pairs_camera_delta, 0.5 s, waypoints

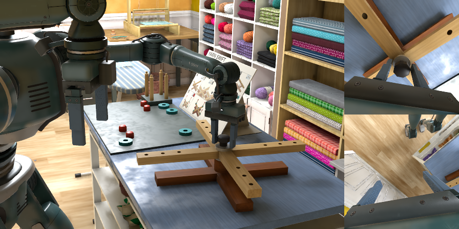R -141 19 784, 0 95 33, 17 -32 93, 110. L 154 81 1347, 0 95 32, -80 -20 57, 50. Base. Camera 634, 0 -95 -33

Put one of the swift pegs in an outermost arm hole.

R: position x=+0 y=+0 z=+0 | L: position x=+0 y=-56 z=-19 rotation rx=+0.0 ry=+0.1 rz=+0.0 | base forward=+0 left=+0 turn_left=+0.0
